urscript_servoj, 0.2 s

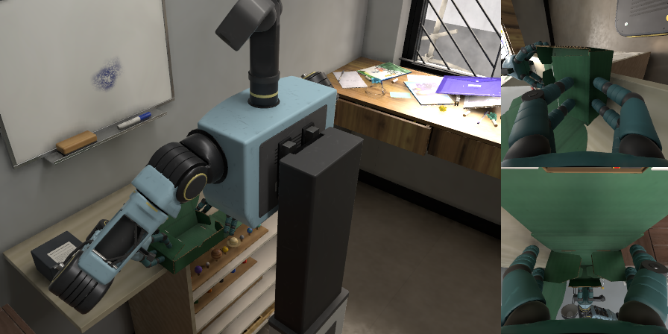R joints 46 55 -99 97 -59 24 0, 339 -101 878, 1 73 -68, -100 1 0, 112, tips 19 -71 128, 19 70 128, -19 71 128, -19 -71 128. L joints 13 56 -53 104 -86 47 103, 339 119 913, -2 -72 -70, 3 70 -72, 27, tips 19 20 131, 19 -23 132, -19 -22 131, -19 19 131. Torso joints 871. Base. Camera -526 713 1865, 55 -63 -55, -76 -65 0
servoj([0.7977, 0.9546, -1.7253, 1.6935, -1.0349, 0.4220, 0.0079]) # right
rq_move(0) # right
set_thumb([0.019, -0.071, 0.128]) # right
set_index([0.019, 0.070, 0.128]) # right
set_middle([-0.019, 0.071, 0.128]) # right
set_ring([-0.019, -0.071, 0.128]) # right
servoj([0.2255, 0.9692, -0.9193, 1.8095, -1.5042, 0.8132, 1.7963]) # left
rq_move(194) # left
set_thumb([0.019, 0.020, 0.131]) # left
set_index([0.019, -0.023, 0.132]) # left
set_middle([-0.019, -0.022, 0.131]) # left
set_ring([-0.019, 0.019, 0.131]) # left
set_torso([0.871])
set_base([0.000, 0.000, 0.0000])

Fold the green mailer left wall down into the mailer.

servoj([0.8002, 0.9525, -1.7274, 1.6924, -1.0367, 0.4212, 0.0133]) # right
set_index([0.019, 0.071, 0.128]) # right
set_middle([-0.019, 0.066, 0.130]) # right
set_ring([-0.019, -0.066, 0.129]) # right
servoj([0.2269, 0.9538, -0.9289, 1.7905, -1.5198, 0.8093, 1.7950]) # left
rq_move(229) # left
set_thumb([0.019, 0.020, 0.132]) # left
set_index([0.019, -0.019, 0.131]) # left
set_middle([-0.019, -0.018, 0.130]) # left
set_ring([-0.019, 0.020, 0.131]) # left
